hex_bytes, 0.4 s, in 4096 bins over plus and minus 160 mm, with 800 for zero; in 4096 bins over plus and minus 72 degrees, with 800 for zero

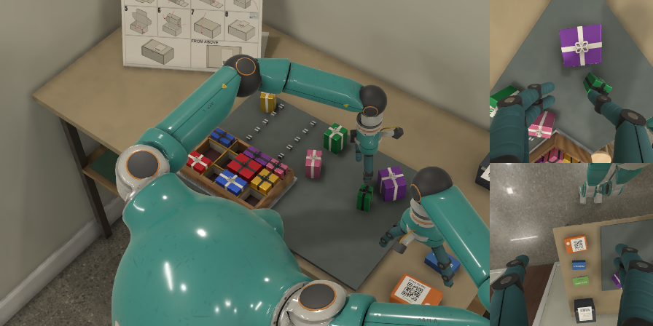R 259 1341 844, 0 100 0, -72 0 70, 126, tips 0 -75 146, 12 74 147, -12 74 147. L 203 1518 1228, 0 100 0, 2 0 -100, 50, tips 0 34 146, 12 -33 147, -12 -33 147. Base. Camera 1620, -5 77 64, 100 6 0

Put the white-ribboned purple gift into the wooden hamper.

800800800800800800000800800800800800800800800800B078A58228057F271A9B4800800800800800800800800800800800800
